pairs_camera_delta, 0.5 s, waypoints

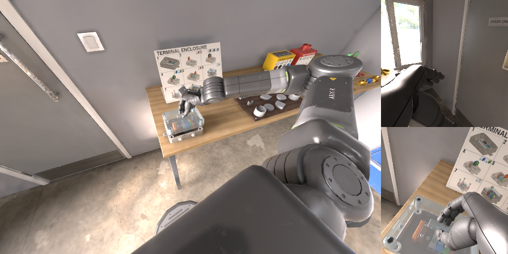R -36 -63 602, -33 68 65, -36 -73 58, 9, tips 15 35 124, 23 59 125, 6 60 125, -10 42 56, -22 41 51. L -535 110 39, -33 -11 94, 93 12 34, 96, tips 15 12 123, 21 -106 124, 4 -106 125, -13 -107 122, -28 -104 102. Base. Head -32 50. Camera 551, 1 -63 -78

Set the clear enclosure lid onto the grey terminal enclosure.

R: position x=+1 y=+14 z=+17 rotation rx=+2.5 ry=+0.0 rz=+0.7 grip=-9 thumb thumb_x=+2 thumb_y=+15 thumb_z=-5 index index_x=-1 index_y=-7 index_z=-3 middle middle_x=+0 middle_y=-6 middle_z=-3 ring ring_x=+0 ring_y=+0 ring_z=+0 little little_x=+1 little_y=-1 little_z=+0 | L: position x=+0 y=+0 z=+0 | base forward=+0 left=+0 turn_left=+0.0
